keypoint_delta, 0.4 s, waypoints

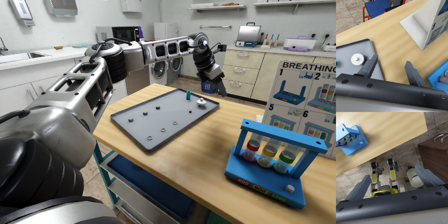R 355 43 5, 0 100 0, 70 0 -71, 110. L 206 230 547, 54 83 13, 23 0 -97, 68. Base. Head 46 32. Camera 379, 0 53 85, 100 0 0

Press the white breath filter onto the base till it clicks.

R500500500 L464559595525485558475485537 B500500500
